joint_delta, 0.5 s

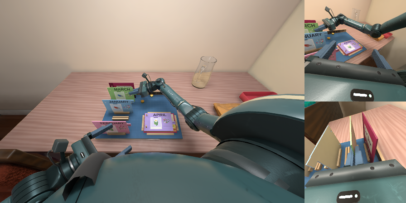R joints 36 19 -16 60 -88 63 -76, 627 -139 876, 42 84 -33, 89 -45 -1, 3. L joints 18 55 -56 142 -136 19 1, 296 3 983, 32 -93 -20, -95 -33 1, 110. Torso joints 403. Base. Head -27 46. Camera 101 -36 1332, 62 -31 -72, -45 -89 0

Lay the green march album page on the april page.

R523575520632504573708499 B500500500 E501500
